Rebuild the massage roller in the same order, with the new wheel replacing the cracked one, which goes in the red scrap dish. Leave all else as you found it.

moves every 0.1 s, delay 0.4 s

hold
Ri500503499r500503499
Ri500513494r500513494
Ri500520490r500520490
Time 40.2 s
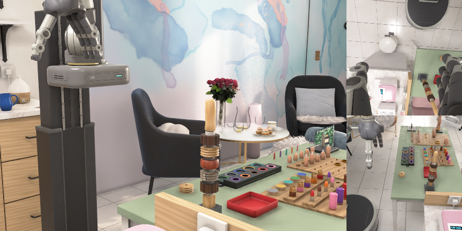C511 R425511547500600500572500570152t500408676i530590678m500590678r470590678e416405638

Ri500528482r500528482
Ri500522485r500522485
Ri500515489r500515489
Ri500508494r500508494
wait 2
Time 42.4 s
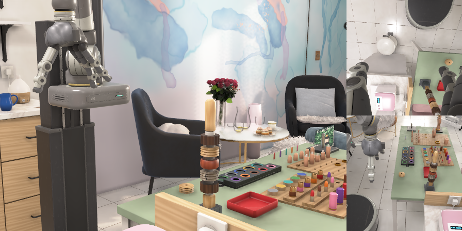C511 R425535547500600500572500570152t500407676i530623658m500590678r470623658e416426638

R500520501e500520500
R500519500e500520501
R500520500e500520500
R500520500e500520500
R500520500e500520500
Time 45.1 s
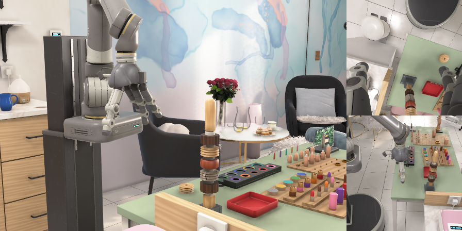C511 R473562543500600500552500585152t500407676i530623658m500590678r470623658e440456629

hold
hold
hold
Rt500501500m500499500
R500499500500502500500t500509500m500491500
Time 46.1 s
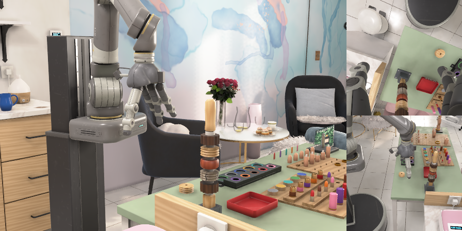C511 R481562544500600500551500586144t500415677i530623658m500582679r470623658e445456628

R500485500500531500500t500507500m500488500
R499483500500536500500t500507500m500487500
R500481499500539500500t500508500m500487500
R501480500500540500500t500508500m500487500
R502481499500541500500t500509500m500487500
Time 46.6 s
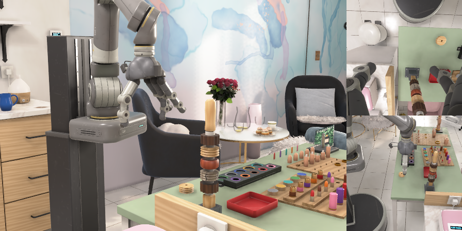C511 R482556544500600500582500557116t500426676i530623658m500566678r470623658e445456630

R504484497501541500500t500509500m500488500
R509487494501541500500t500510500m500488500
R513490492500541500500t500510500m500488500
R515491492500541500500t500510500m500489500
R516491492500541500500t500510500m500495500
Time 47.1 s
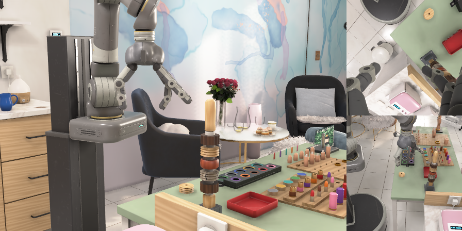C511 R483545543500600500598500483086t500437676i530623658m500546678r470623658e445456632

R516492491500541500500t500511500m500496500
R516493491500541500500t500512500
R516492492500541500500t500512500
R517492492499541500500t500512500
R517492492499542500500t500509498i500499500m500485496r500499500
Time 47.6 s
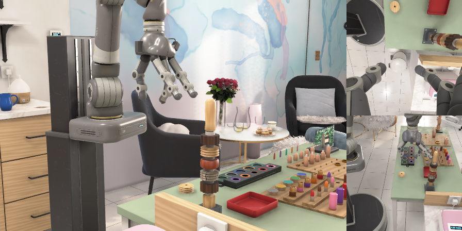C511 R490541539500600500563500422062t500449676i530623658m500534678r470623658e448457628

R516492491500541500500t500503499i500501499m500499500r500501499
R516492491500541499500t500509498i500501499m500489497r500501499
R516492491499541499500t500501501m500507502
R516492492500541500500i500505496r500505496
R516492492500541500500
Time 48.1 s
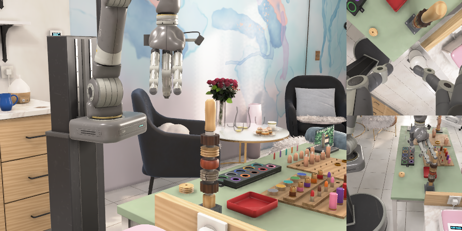C511 R499536534499600500488500401039t500464675i530621660m500526676r470621660e454459622

R516493491500541500500i500503497r500503497
R516492492500541500500e511507490
R516492492499542500500
R516492492500542500500
R517492492500541500500
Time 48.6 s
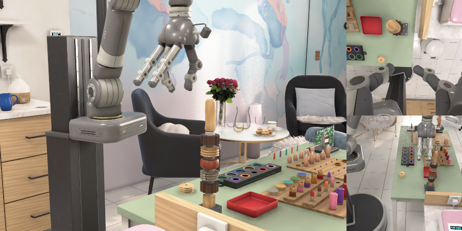C511 R508532529500600500421500439042t500466676i530624657m500531678r470624657e461462617

R517492491499541500500
R517492492499541500500
R516492492500541499500
R516493492500540499500
R515494492500540500500
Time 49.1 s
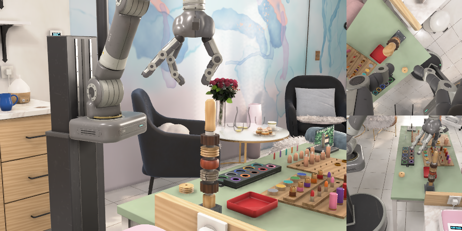C511 R516527524499600500401499515042t500466676i530625657m500531678r470625657e469467611

R513497494500537500500
R510501495500534500500
R505507497500532500500
R501513499500530500500
R499514500499529500500
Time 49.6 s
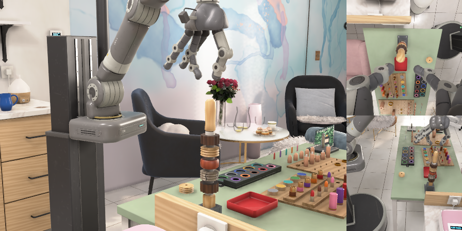C511 R525523520500600500440500580042t500466676i530625657m500531678r470625657e479475605

R500512501499526500500
R500510501500520500500
R500508500500515500500e507503504
R499506499500511500500e513506506
R501504500500508500500e515507506
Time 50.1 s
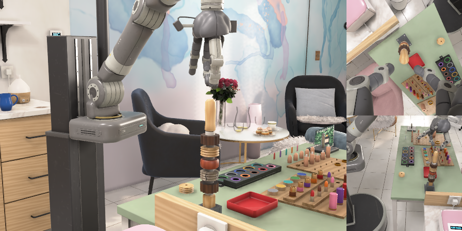C511 R527529519500600500496500600042t500466676i530625657m500531678r470625657e483478605

R501501500500505500500e510505505
hold
R499500500
hold
hold
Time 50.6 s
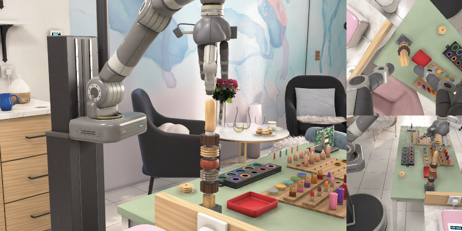C511 R527532519500600500520500598042t500466676i530625657m500531678r470625657e489480608

R500504501
R500509501e504500506
R500515501e508502507
R500519500499499500500e509503508
R499521500e509504507
R499520500500500500500e508505505
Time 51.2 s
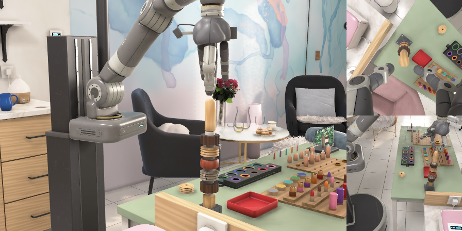C511 R527533519500600500520500598042t500466676i530625657m500531678r470625657e491480609

R500516500e507504503
R500511500e505502503
R500505500
hold
hold
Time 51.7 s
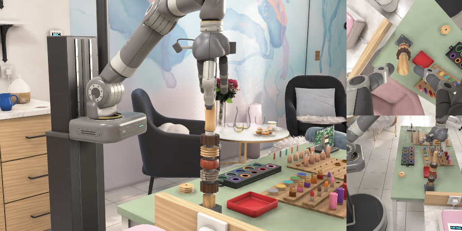C511 R527543519500600500520500598042t500466676i530625657m500531678r470625657e494482612

hold
Rt500505500m500496500
Rt500512500m500488500
Rt500510497i500497502m500486496r500498502
Rt500503500i500500501m500498500r500500501
Rt500503499m500497499
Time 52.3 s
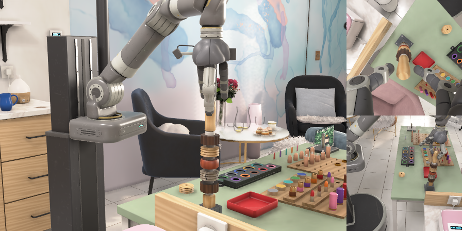C511 R527546519500600500520500598041t500466676i530625657m500531678r470625657e496483613

R500500500t500519494i500497503m500474490r500497503
Rt500533486i500494505m500454475r500494505
Rt500539480i500492506m500446465r500491507
R500500500500496500500i500492506r500492507
R499500500500478500500i500492506m500446465r500492506
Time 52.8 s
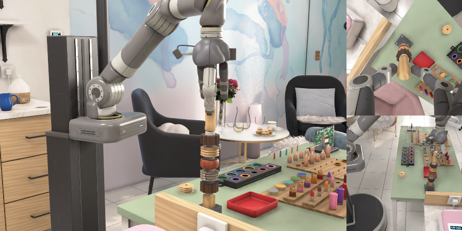C511 R527546519500600500520500598026t500473675i530624657m500523677r470624658e496483613

R499500500500458500500t500537480i500492505r500492505
R499500500500449500500i500492505r500492505
R499500500500447500500i500492505r500492505
R500499500500447500500i500492505r500492505
R500500500500447500500i500492505r500492504
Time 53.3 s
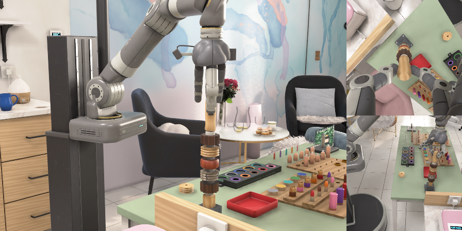C511 R527546519500600500487500599021t500477675i530612667m500521677r470611668e493481612

R500500500500447500500i500491504
R499499500500448500500
R500499499500448500500i500495502r500496502
R500500499500448499500
R500500500500448499500
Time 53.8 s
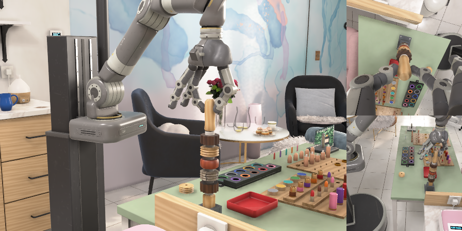C511 R527546519500600500414500550021t500477675i530601673m500521677r470600674e488478609

R500499500500447500500
R500499500500447500500
R500500500500448500500
R500499500500448500500
R500500500501448500500
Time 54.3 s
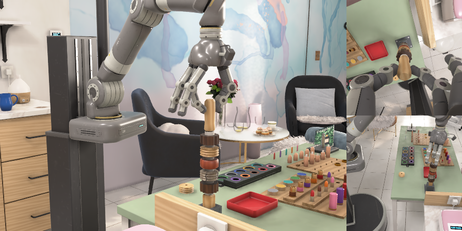C511 R527546519500600500411500454021t500477675i530595676m500521677r470596676e482476607

R500500500501449500500
R500499500500450500500
R500499500500450500500
R500500500501450500500
R500499500501450500500
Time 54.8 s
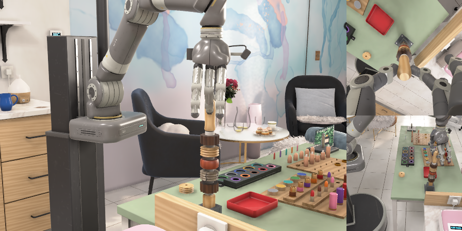C511 R527546518500600500501500400021t500477675i530595676m500521677r470595676e476475603

R500499500500450500500
R500499501500450500500
R500499501500450500500
R500499500500450500500
R500500500500450500500
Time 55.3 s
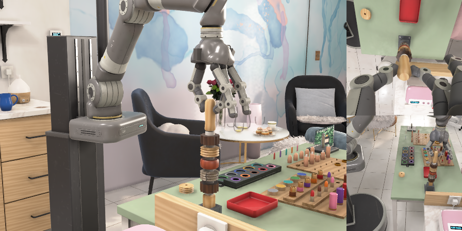C511 R527546518500600500582500443021t500477675i530595676m500521677r470595676e472474601

R500500501500450501500
R499499501500450501500
R500499501500450500500
R500500500500451500500
R499499500500450501500
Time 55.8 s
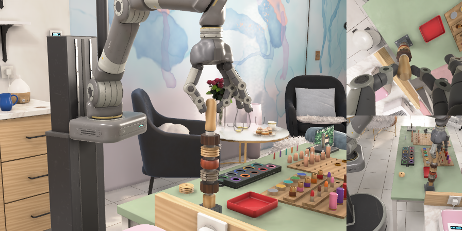C511 R527546519500600500594500535021t500477675i530595676m500521677r470595676e469474599

R500499500500450501500
R500499500500457500500
R500499500500476500500
hold
R500500501500499500500
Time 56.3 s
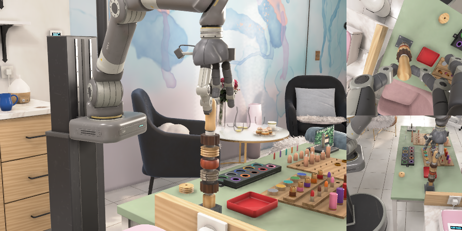C511 R527546519500600500525500597021t500477675i530595676m500521677r470595676e465475596

hold
hold
hold
R500499500500498500500t500525489m500462481
R500499500500497500500t500506498m500490497
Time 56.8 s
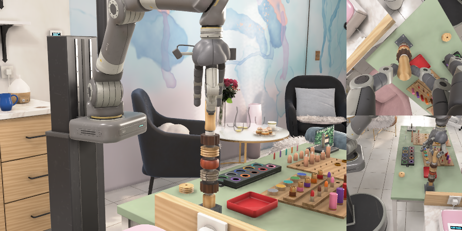C511 R527546519500600500503500600021t500477675i530595676m500521677r470595676e465475595

R500500500499498500500t500499500m500501500
Rt500498500m500502500
Rt500497500m500503500
R500500500500503500500t500495500i500504498m500505500r500504498
R500500500500521500500t500492500i500515492m500507500r500516491
R500500501500541500500i500517491r500519489
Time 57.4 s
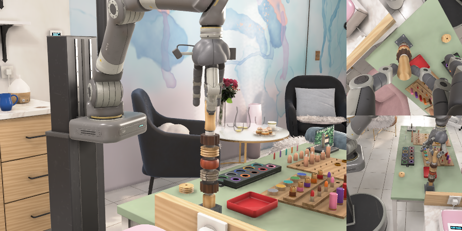C511 R527546519500600500500500600024t500475675i530595676m500522677r470595676e465475595

R500500500500549500500i500521487m500504501r500518488
R500500500500550500500i500517488r500515489
R500499499500550500500i500512491r500511491
R501499500500550500500i500507494
R500500500500550500500t500500501r500504497
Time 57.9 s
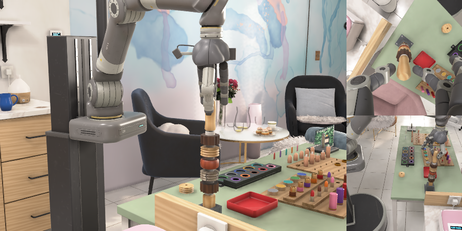C511 R527546519500600500532500595038t500468675i530606670m500530677r470608670e466475596

R500500500500550500500
R500500500500550500500
R500500499500550500500e503500502
R500500499500550500500
R499499499500550500500
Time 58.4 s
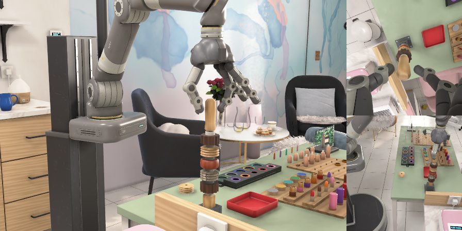C511 R527546519500600500596500528043t500466675i530624658m500532678r470624658e469475599

R500500501500550500500
R500500501500550500500
R499500500500549500500
R499500499499550500500
R500500500499550500500
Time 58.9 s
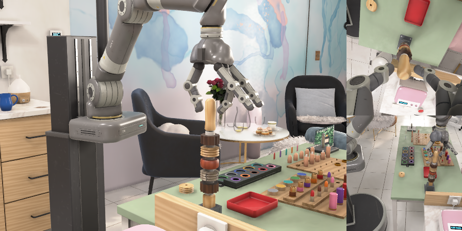C511 R527546518500600500578500437042t500466676i530624657m500532678r470625657e473475600

R500500501500550500500
R499500500500550500500
R500500500500550500500
R500500501500550500500
R500500500500551500500
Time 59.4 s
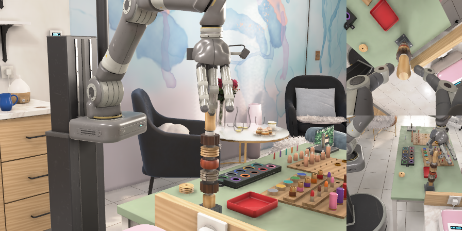C511 R527546518500600500483500401042t500466676i530624657m500532678r470625657e477475604

R500500500500552500500
R500500500500552500500
R500500501500552500500
R500500501500552500500
R500500501500552500500
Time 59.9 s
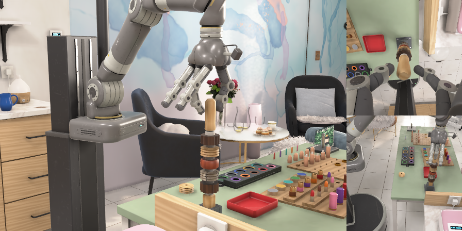C511 R527546519500600500413500450042t500466676i530624657m500532678r470625657e481476606

R500500500500553500500
R500500500500553501500
R500500500500552501500
R501500501500552500500
R500500500500552500500
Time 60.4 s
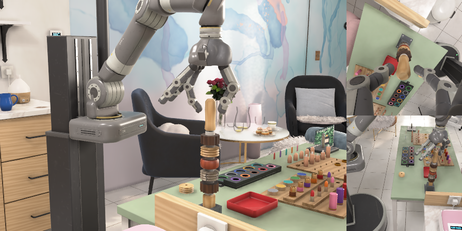C511 R527546519500600500412500547042t500466676i530624657m500532678r470625657e487477609

R500500500500549500500
R500500500500530500500
R500500500500510500500
hold
hold
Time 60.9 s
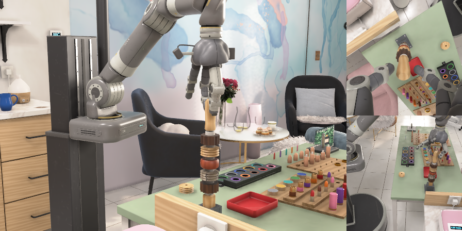C511 R527545519500600500493500600042t500466676i530624657m500532678r470625657e494481612

Rt500505500m500495500
Rt500512500m500488500
Rt500511497i500498502m500485496r500499501
Rt500503500i500501500m500497500r500500499
Rt500505498m500493498
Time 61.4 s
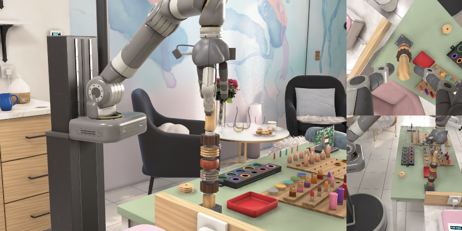C511 R527546519500600500520500598042t500466676i530624657m500532678r470625657e496483612

Rt500520493i500496503m500471488r500498502
Rt500534484i500493506m500452472r500496503
Rt500539479i500491507m500446463r500494505
R500499501500496500500i500493505m500446464r500492506
R500499501500477500500i500495504r500492506
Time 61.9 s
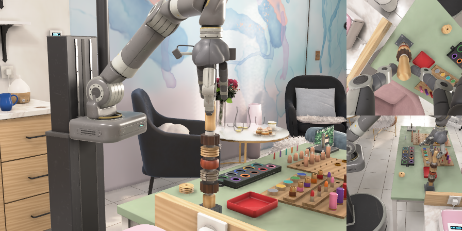C511 R527546519500600500520500598027t500473676i530625657m500523678r470622659e496483612

R499499500500458500500t500537480i500498501r500493505
R499499499499449500500r500493505
R499499499499448500500
R500498501500448500500i500502498
R500499500500447500500r500499500
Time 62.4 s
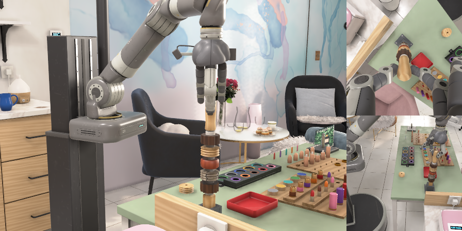C511 R527546519500600500505500600022t500476675i530608670m500521677r470613667e495482612

R500499499500447500500
R500499500500448499500
R500499500500448499500r500496502
R500499500500448499500r500494503
R500499500500448499500
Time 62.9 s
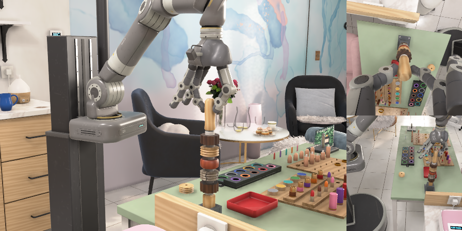C511 R527546519499600500419499559022t500476675i530602674m500521677r470606671e488478609

R500499500500447500500r500495503
R500499500500447500500r500495502
R500499500500448499500
R500499500500448499500
R500499500501448500500t500537481m500445464r500498501
